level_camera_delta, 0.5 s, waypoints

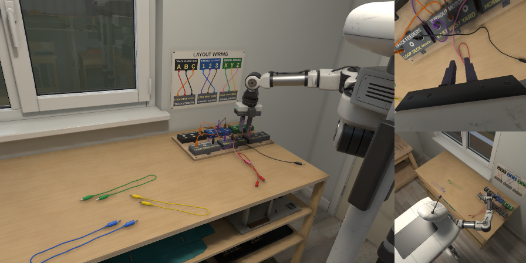R 249 469 1101, -2 100 5, 97 1 26, 21. Base. Camera 616, 3 41 91, 100 -7 0

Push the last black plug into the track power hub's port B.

R601504522460447478505 B500500500
